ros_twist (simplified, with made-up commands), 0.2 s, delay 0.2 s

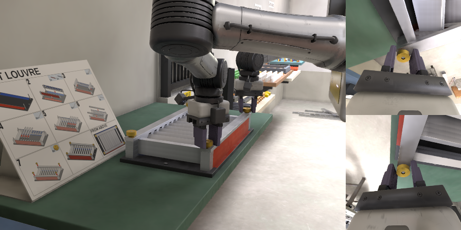R 335 -337 87, 0 0 -100, 97 26 0, 33. L 384 105 87, 0 0 -100, -65 -76 0, 33. Base. Camera 199 1008 365, 29 -93 -23, -95 -30 2

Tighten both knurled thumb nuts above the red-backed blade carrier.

right_twist: {linear: {x: 0.000, y: -0.001, z: -0.002}, angular: {x: 0.00, y: 0.00, z: 2.01}}
right_gripper: {position: 0.033}
left_twist: {linear: {x: 0.000, y: 0.001, z: -0.001}, angular: {x: 0.00, y: 0.00, z: 2.04}}
left_gripper: {position: 0.033}
cmd_vel: {linear: {x: 0.000, y: 0.000}, angular: {z: 0.00}}
